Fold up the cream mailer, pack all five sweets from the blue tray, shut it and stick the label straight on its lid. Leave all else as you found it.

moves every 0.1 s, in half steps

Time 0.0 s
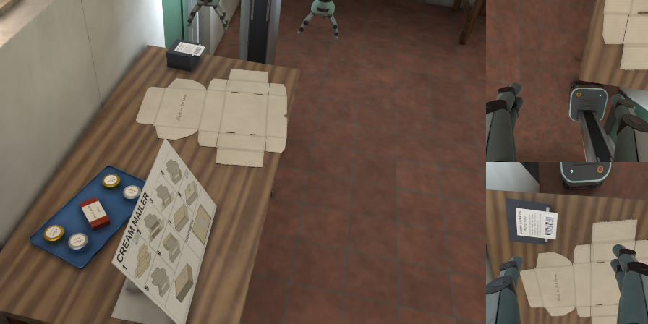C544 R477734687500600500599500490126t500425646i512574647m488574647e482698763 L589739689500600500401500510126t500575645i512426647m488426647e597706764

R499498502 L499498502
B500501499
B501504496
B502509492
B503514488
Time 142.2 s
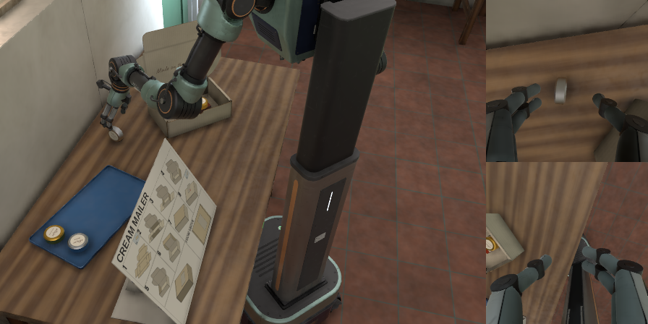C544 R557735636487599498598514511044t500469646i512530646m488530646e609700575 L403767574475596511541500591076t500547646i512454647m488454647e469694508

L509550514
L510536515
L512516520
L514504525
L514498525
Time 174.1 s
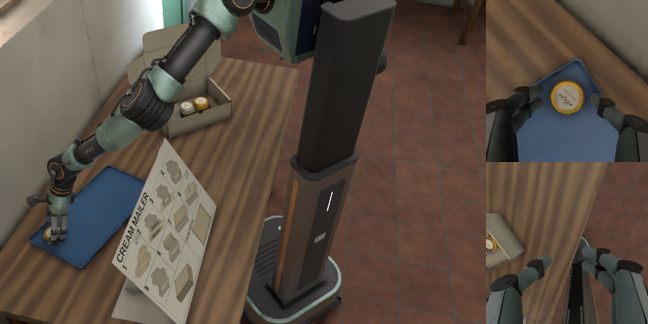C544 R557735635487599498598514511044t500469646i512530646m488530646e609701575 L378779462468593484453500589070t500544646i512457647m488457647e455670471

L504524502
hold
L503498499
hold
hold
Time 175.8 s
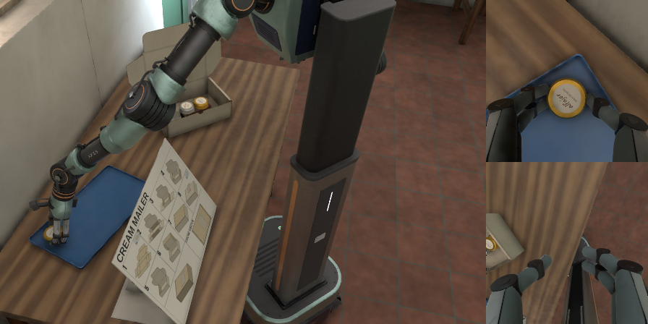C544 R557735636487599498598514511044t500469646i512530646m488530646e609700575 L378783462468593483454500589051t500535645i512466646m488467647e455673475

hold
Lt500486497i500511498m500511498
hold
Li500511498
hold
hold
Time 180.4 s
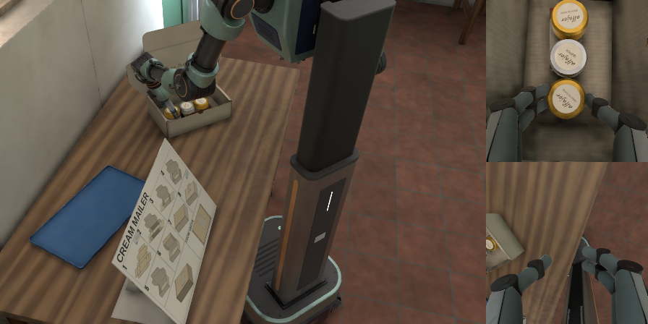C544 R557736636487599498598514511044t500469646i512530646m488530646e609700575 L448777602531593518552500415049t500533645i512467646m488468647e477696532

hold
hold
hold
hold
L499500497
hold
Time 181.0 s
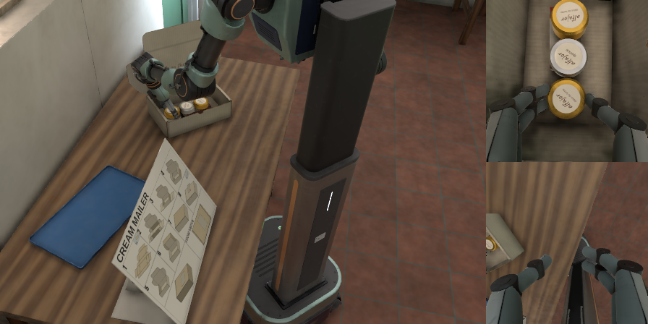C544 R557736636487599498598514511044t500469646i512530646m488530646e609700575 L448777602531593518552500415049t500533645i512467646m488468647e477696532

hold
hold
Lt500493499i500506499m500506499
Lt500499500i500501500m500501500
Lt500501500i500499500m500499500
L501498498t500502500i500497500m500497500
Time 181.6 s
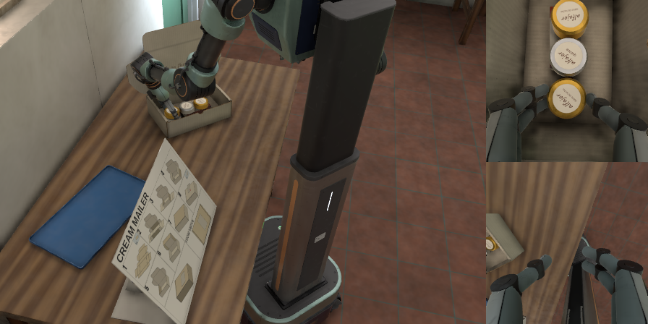C544 R557736636487599498598514511044t500469646i512530646m488530646e609700575 L448777602531593519552500415052t500535645i512466647m488466647e477696532

Lt500503500i500496500m500496500
Lt500506500i500493500m500493500
Lt500506500
hold
Li500499500
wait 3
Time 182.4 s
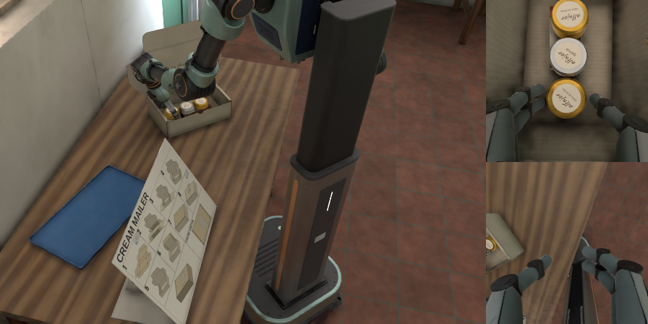C544 R557736636487599498598514511044t500469646i512530646m488530646e609700575 L448777602531593519552500415066t500542645i512459647m488459647e477696532

L501490498504500502500
L501476498507500504500
L502456496511500508500
L502430496520500513500
L514426491521502502500
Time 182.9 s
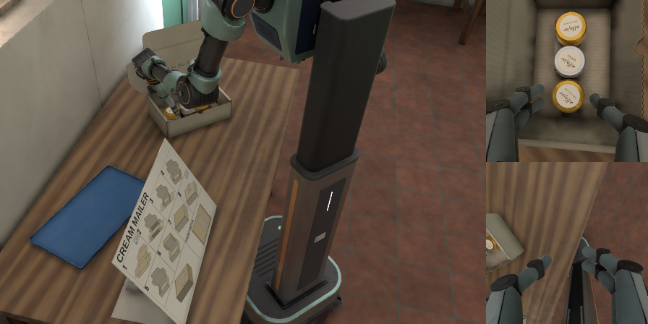C544 R557736636487599498598514511044t500469646i512530646m488530646e609700575 L448769602525593527552510415066t500542645i512459647m488459647e480698524

L532452483516508474500
L547482471511512454500
L553500455515510445500
L555508443522504446500
L552512435529498450500
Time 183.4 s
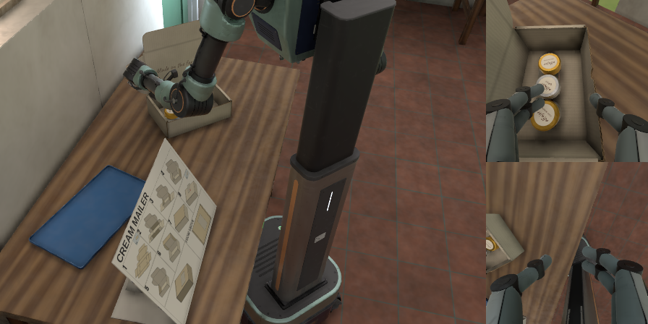C544 R557736636487599498598514511044t500469646i512530646m488530646e609700575 L460763593557573537549505413066t500542645i512459647m488459647e475697513

L542520441528496460500
L522532466517496477500
L506538492
L501542503
L501536503
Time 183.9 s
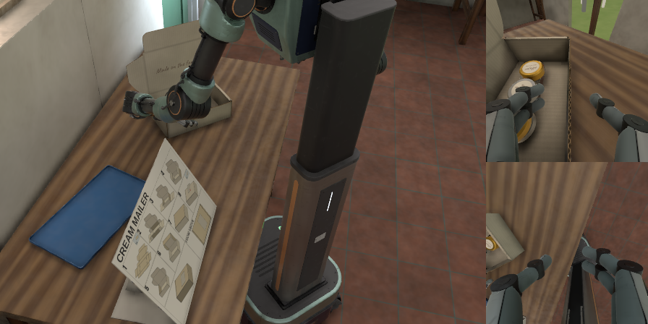C544 R557736636487599498598514511044t500469646i512530646m488530646e609700575 L465771586568556547553507415066t500542645i512459647m488459647e474697512

L502518501
hold
hold
L502498496
hold
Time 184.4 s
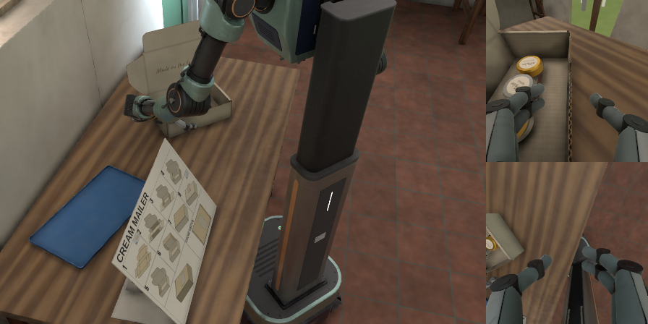C544 R557735635486599498598514511044t500469646i512530646m488530646e609700575 L465773586568556547553507415066t500542645i512459647m488459647e474697513

Lt500497500i500503500m500503500
Lt500495500i500505500m500505500
Lt500495500i500505500
Lt500495500i500505500m500505500
Lt500495500i500505500m500505500
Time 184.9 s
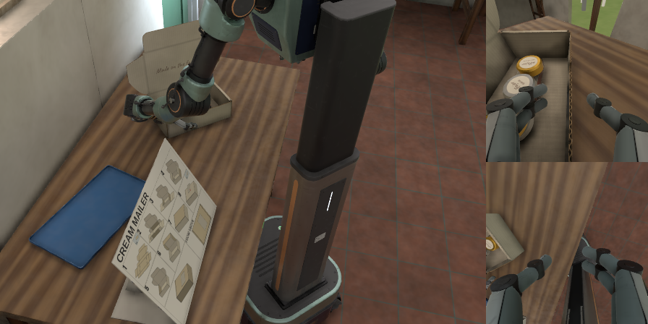C544 R557736636487599498598514511044t500469646i512530646m488530646e609700575 L465774586568556547553507415056t500537645i512464647m488464647e474697513

Lt500495500i500505500m500505500
Lt500495500i500505500m500505500
Lt500495500i500505500m500505500
Lt500495500i500505500m500506500
Lt500495500i500505500m500506500
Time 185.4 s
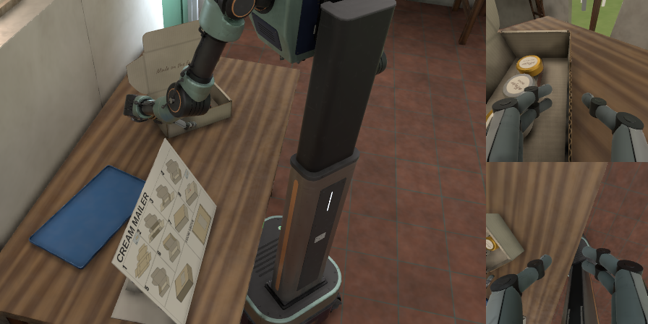C544 R557736636487599498598514511044t500469646i512530646m488530646e609700575 L465774586568556547553507415041t500530645i512471647m488471647e474697513

Lt500495500i500505500m500506500
Lt500495500i500505500m500506500
Lt500495500i500505500m500506500
Lt500495500i500505500m500506500
Lt500495500i500505500m500506500
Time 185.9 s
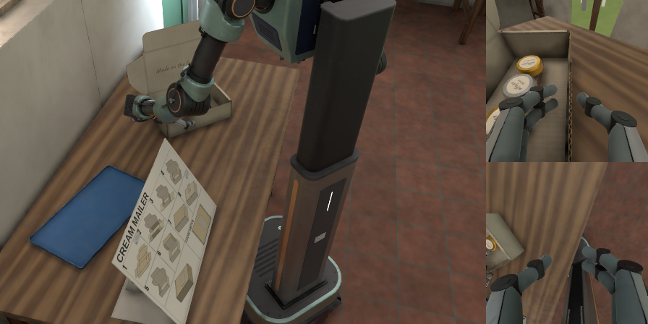C544 R557736636487599498598514511044t500469646i512530646m488530646e609700575 L465774586568556547553507415026t500522645i512478647m488480647e474697513

Lt500495500i500505500m500506500
Lt500495500i500505500m500506500
Lt500495500i500505500m500506500
Lt500495500i500505500m500506500
Lt500495500i500505500m500506500
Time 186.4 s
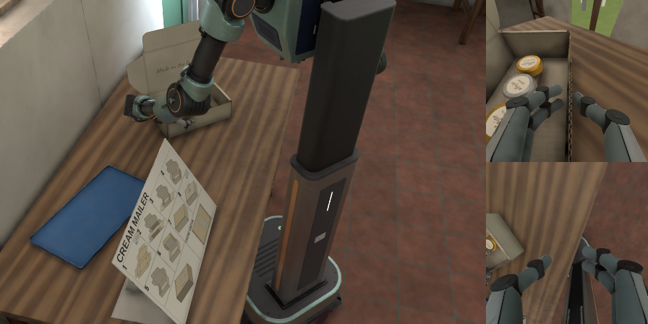C544 R557736636487599498598514511044t500469646i512530646m488530646e609700575 L465774586568556547553507415010t500514645i512486647m488489647e474697513

Lt500495500i500505500m500506500
Lt500498500i500505500m500506500
Lt500501500i500505500
Li500505500m500502500
Lt500495498i500503499m500504498
Lt500484493i500509495m500511494
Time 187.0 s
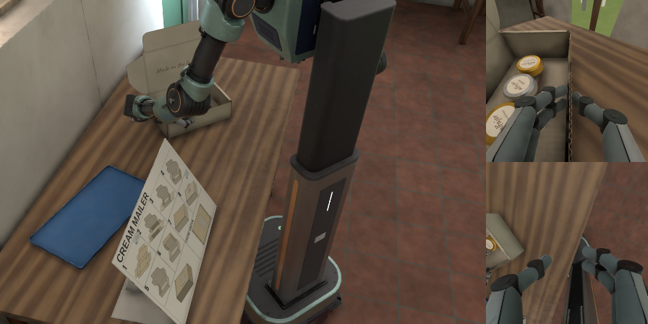C544 R557736636487599498598514511044t500469646i512530646m488530646e609700575 L465774586568556547553507415000t500512646i512494646m488495647e474697513

Lt500476487i500515491m500518490
Lt500474486i500516491m500520489
Lm500520489
Lt500476486
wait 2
L506498501500502500500
L512498502
L525498504500502500500
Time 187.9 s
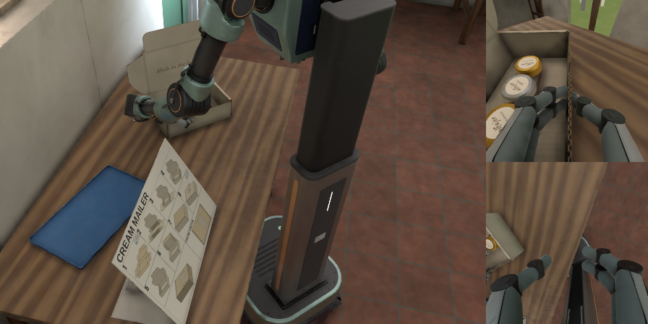C544 R557736636487599498598514511044t500469646i512530646m488530646e609700575 L466774586568556546552507415000t500509645i512495645m488496647e474697514

L538498504500504500500
L551498506500506500500
L559498508500508500500
L566498512500508500500
L569498511500508500500
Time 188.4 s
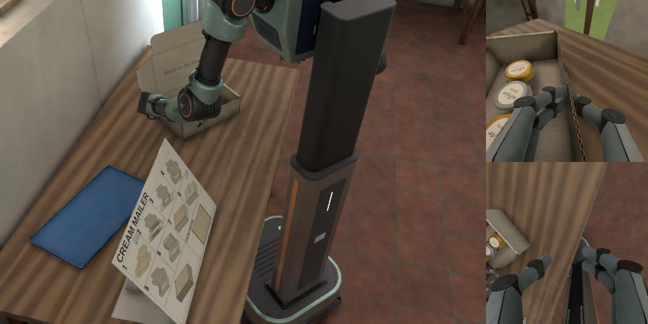C544 R557736636487599498598514511044t500469646i512530646m488530646e609700575 L479774589571557543547507412000t500510645i512494645m488496646e483699513

L570498512500510500500
L569498511500510500500
L566498512500510500500
L561498509500508500500
L553498507500508500500
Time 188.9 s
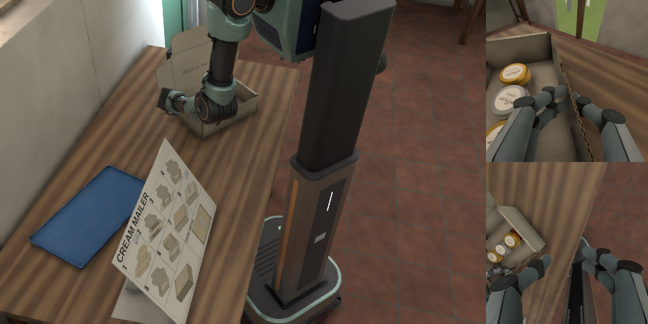C544 R557736636487599498598514511044t500469646i512530646m488530646e609700575 L496774592574557537541507409000t500510645i512494645m488497646e494701514

L542498506500506500500
L531498505
L520498501i500518491m500518491
L509498500500502500500
hold
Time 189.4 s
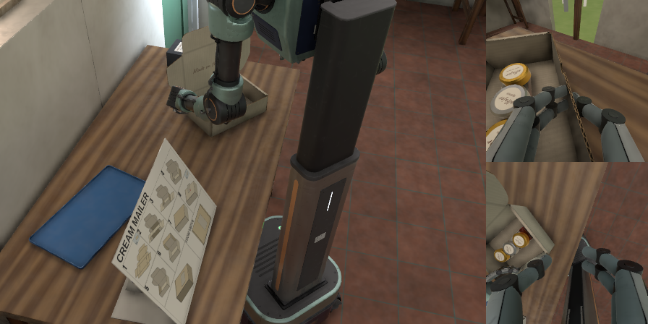C544 R557736636486599498598514511044t500469646i512530646m488530646e609700575 L503774593575557535539506408000t500510645i512494645m488497646e499701515

L501498498
hold
B500499501
B500493508
B501481522
B502468539
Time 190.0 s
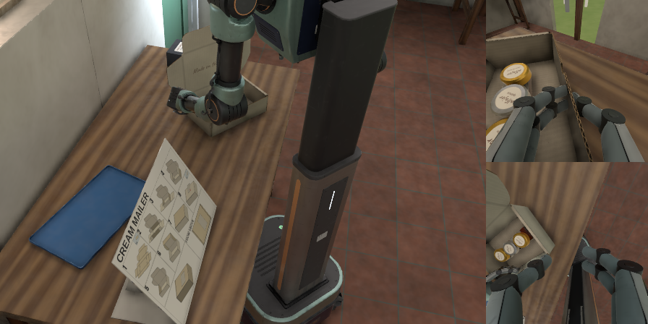C544 R556735637487599498598513514044t500469646i512530646m488530646e611700578 L503774593574556537541507409000t500510645i512494645m488497646e502701515

B503456553
B504446564
B505440571
B505441572
B505443570
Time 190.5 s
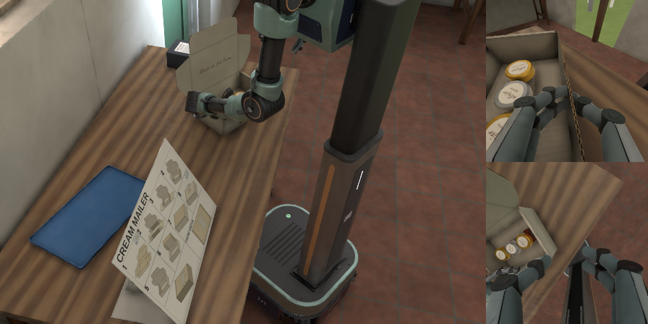C544 R555736653487599495592514536044t500469646i512530646m488530646e620700607 L513773597563557553560507420000t500510645i512495645m488497646e528701521

B504447566
B503455556
B502467541
B502478526
Li500516492m500519490
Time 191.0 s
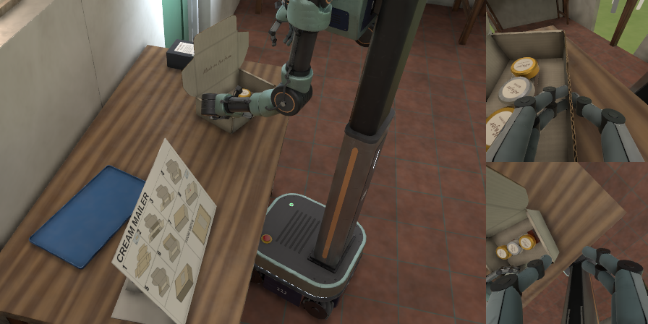C544 R549736663488599492585514551044t500469646i512530646m488530646e621701630 L518774601553557563573506432000t500510645i512495645m488496647e547701529

hold
hold
hold
hold
hold
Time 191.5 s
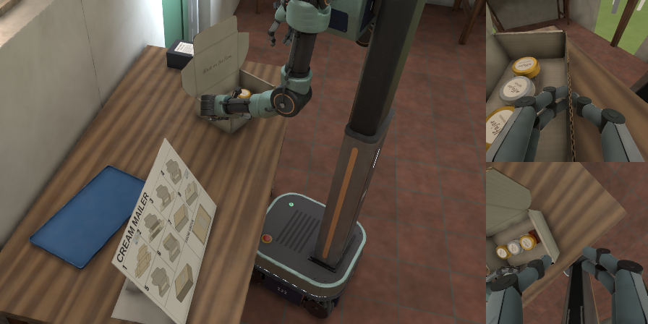C544 R548735662489599493584513552044t500469646i512530646m488530646e622700630 L518774601553556563574507433000t500510645i512495645m488496647e546701529

hold
hold
hold
hold
R501500498 L501498498
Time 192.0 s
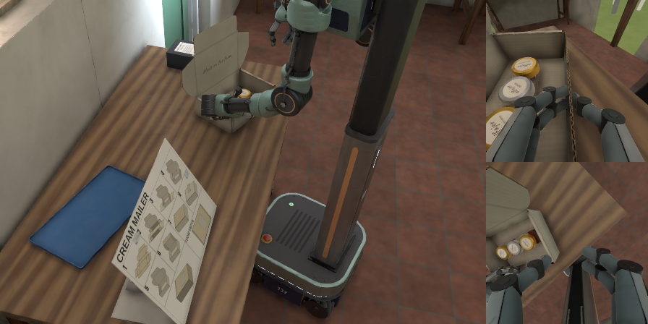C544 R549736663489599492584514552044t500469646i512530646m488530646e622700630 L518774601553557563574507433000t500510645i512495645m488496647e547701529

R503506499e500508500 Le504508497
R503512499e500514500 Le507514495
R503518499e499522502 L501496498e510522494
R501522498e499526502 Le511526492
R501530498e500532500 Le512532490
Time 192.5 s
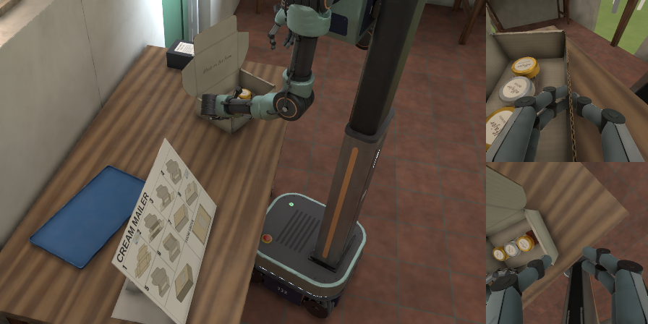C544 R549740663489599492584514552044t500469646i512530646m488530646e622705630 L518774601553557563574507433000t500510645i512495645m488496647e549705528

R501532498e498536499 Le512534490
R501536498e500538500 Le512538490
R501540498e499542502 Le512542490
R503542499e500544500 Le512542490
R503540499e500542500 Le509542491
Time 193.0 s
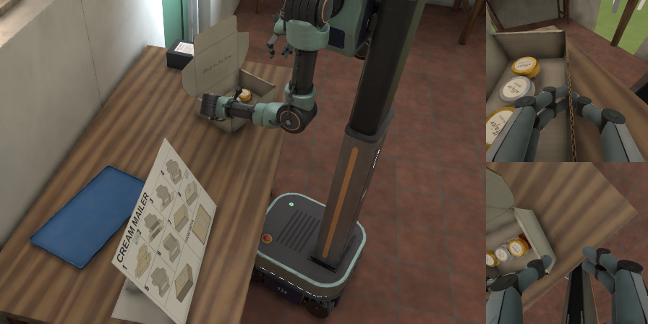C544 R549750663489599492584514552044t500469646i512530646m488530646e622715630 L518773601553557563574507433000t500510645i512495645m488496647e552715525

R503542499e500544500 Le508542493
R501540498e499544502 Le506542492
R501538498e499542502 Le505540494
R501534498e499538502 Le505538496
R501530498e500534500 Le502532496
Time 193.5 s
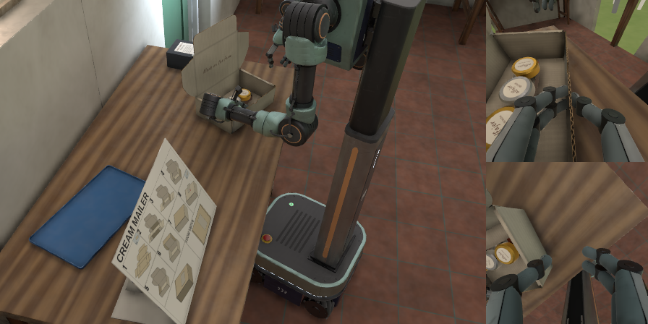C544 R549761663489599492584514552044t500469646i512530646m488530646e622726630 L518773601553557563574507433000t500510645i512495645m488496647e554726524

R503526499e500528500 L501500498i500515492m500520489e502528496
R503520499e500520500 Le501520498
R503514499e500514500
R501508498e498508499
hold
